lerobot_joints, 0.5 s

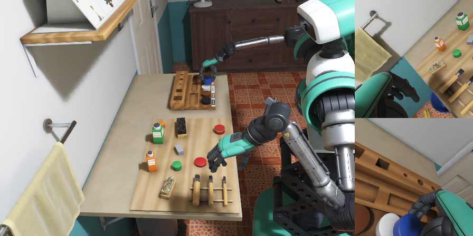R joints 53 78 -54 98 58 -48 36, 558 -433 81, 7 -1 -100, 99 -15 7, 45, tips 15 15 125, 24 75 126, 7 74 125, -10 43 56, -22 42 51. L joints -8 53 59 134 76 -105 11, 334 419 263, 0 -1 -100, -100 2 0, 41, tips 16 -22 124, 21 -67 125, 4 -90 125, -12 -91 122, -27 -92 108. Torso joints 239. Base. Camera 286 1014 857, 26 -77 -58, -96 -26 -8
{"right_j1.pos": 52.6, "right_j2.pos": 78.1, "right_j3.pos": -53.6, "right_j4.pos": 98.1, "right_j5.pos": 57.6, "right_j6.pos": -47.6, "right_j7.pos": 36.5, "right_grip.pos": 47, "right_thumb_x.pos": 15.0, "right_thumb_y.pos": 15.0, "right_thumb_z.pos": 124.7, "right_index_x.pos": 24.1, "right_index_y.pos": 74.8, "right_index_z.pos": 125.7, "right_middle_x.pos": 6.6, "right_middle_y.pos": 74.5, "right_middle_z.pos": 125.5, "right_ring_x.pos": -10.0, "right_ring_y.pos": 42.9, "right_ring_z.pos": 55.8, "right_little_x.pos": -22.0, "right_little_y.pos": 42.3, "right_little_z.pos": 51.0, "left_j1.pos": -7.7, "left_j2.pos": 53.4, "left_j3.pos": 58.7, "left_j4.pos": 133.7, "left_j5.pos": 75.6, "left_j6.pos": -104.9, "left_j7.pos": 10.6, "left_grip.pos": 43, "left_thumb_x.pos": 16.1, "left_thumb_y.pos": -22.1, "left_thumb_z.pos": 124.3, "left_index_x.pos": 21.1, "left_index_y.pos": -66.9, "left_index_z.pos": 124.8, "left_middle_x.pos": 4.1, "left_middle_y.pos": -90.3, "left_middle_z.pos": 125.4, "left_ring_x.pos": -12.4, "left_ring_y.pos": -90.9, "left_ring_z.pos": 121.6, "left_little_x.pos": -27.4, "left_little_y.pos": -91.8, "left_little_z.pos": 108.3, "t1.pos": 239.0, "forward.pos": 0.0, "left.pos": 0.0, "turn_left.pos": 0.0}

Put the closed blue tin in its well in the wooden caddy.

{"right_j1.pos": 56.8, "right_j2.pos": 73.1, "right_j3.pos": -54.8, "right_j4.pos": 75.1, "right_j5.pos": 69.3, "right_j6.pos": -42.3, "right_j7.pos": 17.3, "right_grip.pos": 31, "right_thumb_x.pos": 16.1, "right_thumb_y.pos": 31.9, "right_thumb_z.pos": 122.5, "right_index_x.pos": 23.0, "right_index_y.pos": 66.5, "right_index_z.pos": 124.4, "right_middle_x.pos": 6.4, "right_middle_y.pos": 66.0, "right_middle_z.pos": 123.4, "right_ring_x.pos": -10.1, "right_ring_y.pos": 43.2, "right_ring_z.pos": 55.7, "right_little_x.pos": -21.4, "right_little_y.pos": 41.9, "right_little_z.pos": 51.2, "left_j1.pos": -7.7, "left_j2.pos": 53.4, "left_j3.pos": 58.7, "left_j4.pos": 133.6, "left_j5.pos": 75.6, "left_j6.pos": -104.9, "left_j7.pos": 10.6, "left_grip.pos": 43, "left_thumb_x.pos": 16.0, "left_thumb_y.pos": -21.9, "left_thumb_z.pos": 124.3, "left_index_x.pos": 21.1, "left_index_y.pos": -66.7, "left_index_z.pos": 124.8, "left_middle_x.pos": 4.1, "left_middle_y.pos": -90.1, "left_middle_z.pos": 125.4, "left_ring_x.pos": -12.4, "left_ring_y.pos": -91.2, "left_ring_z.pos": 121.6, "left_little_x.pos": -27.3, "left_little_y.pos": -92.1, "left_little_z.pos": 108.5, "t1.pos": 239.1, "forward.pos": 0.0, "left.pos": 0.0, "turn_left.pos": 0.0}
